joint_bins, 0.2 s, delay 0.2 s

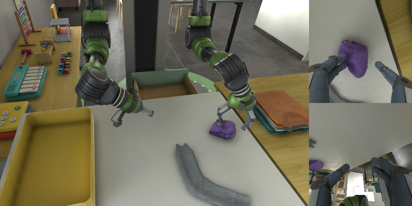R joints -6 23 74 54 -94 148, 538 -30 888, -54 34 -77, -53 -85 0, 51, tips 0 -34 146, 12 33 147, -12 33 147. L joints 4 11 94 -35 -86 -118, 567 315 844, -1 -1 -100, 37 93 -1, 68, tips 0 44 146, 12 -42 147, -12 -41 147. Torso joints 644. Base. Camera 1128 -34 1416, -76 7 -64, 5 100 4

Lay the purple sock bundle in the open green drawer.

128 128 128 128 128 128 102 128 128 128 128 128 128 128 128 128 128 128 128 128 128 128 198 128 128 128 128 128 128 128 128 128 128 128 128 128
